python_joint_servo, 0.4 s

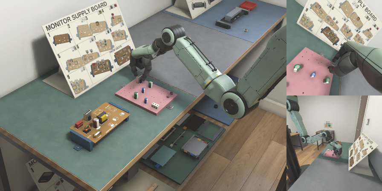R joints 44 14 101 5 -76 -7, 524 -387 46, 2 -2 -100, 80 -61 3, 9, tips 20 37 149, 21 77 150, 8 52 90, -13 48 80. Torso joints 634. Camera 479 887 876, 2 -81 -59, -100 -6 6
arm.servo_j([0.777, 0.244, 1.758, 0.080, -1.329, -0.118])
arm.gripper.move(0.009)
arm.move_thumb(0.020, 0.037, 0.149)
arm.move_index(0.021, 0.077, 0.150)
arm.move_middle(0.008, 0.052, 0.090)
arm.move_ring(-0.013, 0.048, 0.080)
torso.move(0.634)

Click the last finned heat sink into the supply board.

arm.gripper.move(0.001)
arm.move_thumb(0.020, 0.045, 0.149)
arm.move_index(0.021, 0.071, 0.150)
arm.move_middle(0.007, 0.052, 0.090)
arm.move_ring(-0.013, 0.049, 0.079)
